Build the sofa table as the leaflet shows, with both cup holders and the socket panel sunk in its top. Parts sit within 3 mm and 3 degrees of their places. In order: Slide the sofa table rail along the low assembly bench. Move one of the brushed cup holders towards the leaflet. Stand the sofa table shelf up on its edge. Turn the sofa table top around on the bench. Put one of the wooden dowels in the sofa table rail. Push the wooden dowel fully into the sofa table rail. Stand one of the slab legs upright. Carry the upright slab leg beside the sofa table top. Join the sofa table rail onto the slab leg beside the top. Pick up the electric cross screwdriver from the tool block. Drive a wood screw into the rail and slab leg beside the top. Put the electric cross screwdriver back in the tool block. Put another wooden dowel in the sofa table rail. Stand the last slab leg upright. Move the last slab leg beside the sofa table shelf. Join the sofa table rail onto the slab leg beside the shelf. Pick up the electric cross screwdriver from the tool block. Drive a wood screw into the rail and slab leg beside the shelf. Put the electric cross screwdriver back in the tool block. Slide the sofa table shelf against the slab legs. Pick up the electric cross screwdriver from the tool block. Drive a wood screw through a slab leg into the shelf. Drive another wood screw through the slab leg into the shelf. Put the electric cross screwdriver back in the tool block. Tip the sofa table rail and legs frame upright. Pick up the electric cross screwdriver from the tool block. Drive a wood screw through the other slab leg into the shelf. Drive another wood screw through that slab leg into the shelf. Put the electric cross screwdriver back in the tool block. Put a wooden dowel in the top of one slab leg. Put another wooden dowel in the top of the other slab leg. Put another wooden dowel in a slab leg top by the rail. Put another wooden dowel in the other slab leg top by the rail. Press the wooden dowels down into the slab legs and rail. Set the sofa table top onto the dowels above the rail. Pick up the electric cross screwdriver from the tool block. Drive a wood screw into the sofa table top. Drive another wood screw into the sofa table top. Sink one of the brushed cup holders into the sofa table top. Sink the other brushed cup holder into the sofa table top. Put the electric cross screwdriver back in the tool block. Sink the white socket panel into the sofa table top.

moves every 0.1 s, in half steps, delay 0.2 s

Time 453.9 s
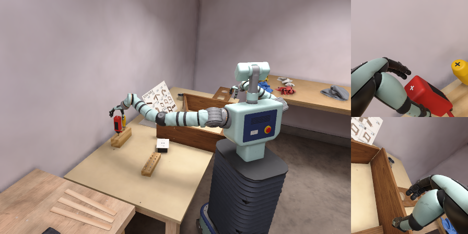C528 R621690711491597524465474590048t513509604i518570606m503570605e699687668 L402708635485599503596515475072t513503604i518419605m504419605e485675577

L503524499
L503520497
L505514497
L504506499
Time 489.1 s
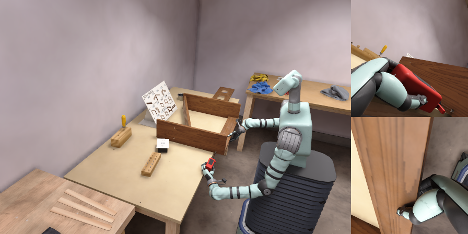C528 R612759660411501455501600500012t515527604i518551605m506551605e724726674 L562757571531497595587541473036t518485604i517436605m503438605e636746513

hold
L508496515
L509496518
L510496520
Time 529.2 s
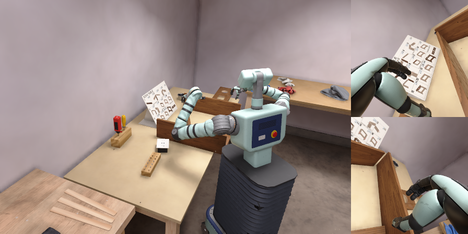C528 R622690710488597523456474586048t513509604i518570605m503570606e709676681 L524689659489597523544526414072t513503604i518419605m503418605e511707587

B525438567
B526437568
B526436568
B525437567
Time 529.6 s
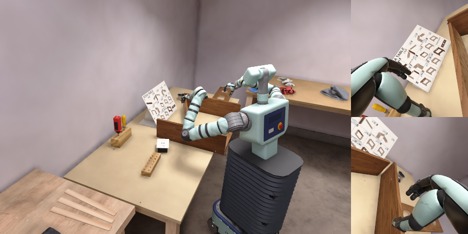C528 R611690727484597520440474576048t513509604i518570605m503570606e702676715 L525689658484597520560526424072t513503604i518419605m503418605e527707585

B525438566
B524441564
B522444560
B520448555
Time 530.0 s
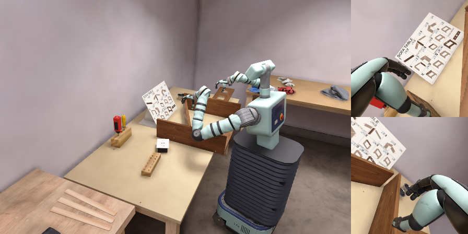C528 R597690743480597516425474561048t513509604i518570605m503570606e688676750 L527689657480597517575526439072t513503604i518419605m503418605e544707586

B518453550
B516458544
B514465537
B511472530
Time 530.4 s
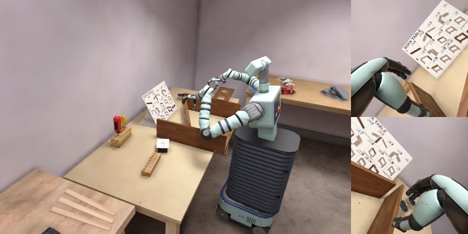C528 R582690753477597513416474547048t513509604i518570605m503570606e671676776 L528689657478597513584526453072t513503604i518419605m503418605e558707589

B507479523
B505486515
B502493507
hold
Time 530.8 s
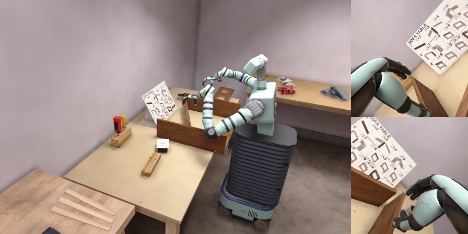C528 R573690758476597510412474539048t513509604i518570605m503570606e659676790 L529690657477597511588526461072t513503604i518419605m503418605e565707592

hold
hold
hold
hold
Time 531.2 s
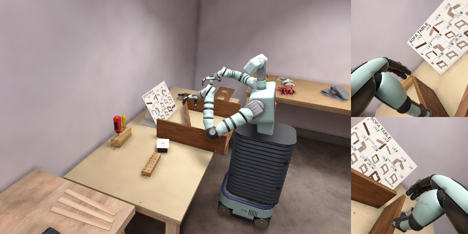C528 R572690758476597510411474538048t513509604i518570605m503570606e658676791 L529689656476597510589526462072t513503604i518419605m503418605e566707593

hold
hold
hold
R492502499501498498500 L502502501501498498500t500495500i500505500m500505500
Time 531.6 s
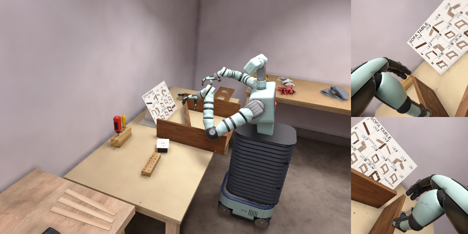C528 R572690758476597510411474538048t513509604i518570605m503570606e658676791 L529689656477597510589526462072t513503604i518419605m503418605e566707593

R481510500499494497500 L503510503499494497500t500490500i500511500m500510500
R468522502497490495500 L504522508497490495500t500497500i500502500m500501500
R455530502499486491500 L505530512499486491500t500488500i500507500m500504500
R439538506499482489500 L506540514499482489500t499497500i500504500m500504500
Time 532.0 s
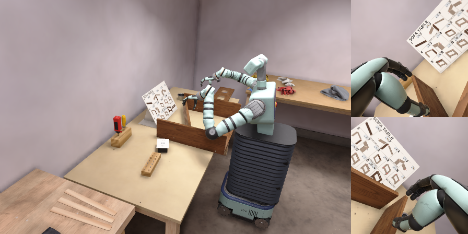C528 R569692758477597509409476535048t513509604i518570605m503570606e656678791 L529692657478597509590524465059t513497605i518426605m503425605e566707593

R427546506497480489500 L505546516497480489500t500496500
R421552504497478489500 L506552519498478487500t500499500i500502500m500501500e496498511
R418552505499476489500 L508552521498476487500t501487499i500508500m500503500e487480500
R418552505499476489500 L506552519496478486500t500499500i500501500m500502500e487476500
